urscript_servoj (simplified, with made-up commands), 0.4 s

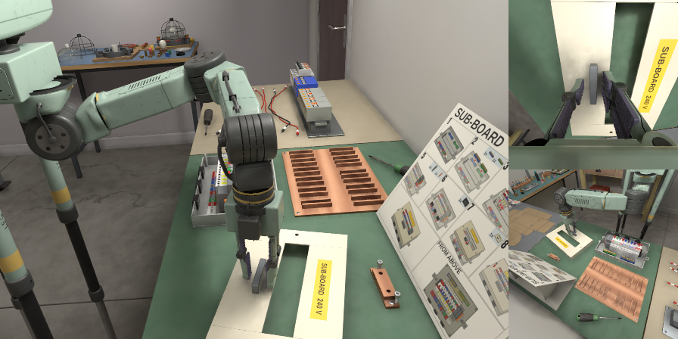R joints -11 104 91 94 -104 -89 22, 656 -319 53, -1 1 -100, 97 -25 -1, 31. Torso joints 615. Base. Camera 664 -850 527, -1 88 -47, 100 -3 -6
servoj([-0.1926, 1.8202, 1.5867, 1.6368, -1.8230, -1.5463, 0.3858])
rq_move(189)
set_torso([0.615])
set_base([0.000, 0.000, 0.0000])

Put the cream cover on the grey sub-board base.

servoj([-0.1980, 1.8196, 1.5852, 1.6458, -1.8163, -1.5386, 0.3817])
rq_move(255)
set_base([0.000, 0.000, -0.0001])
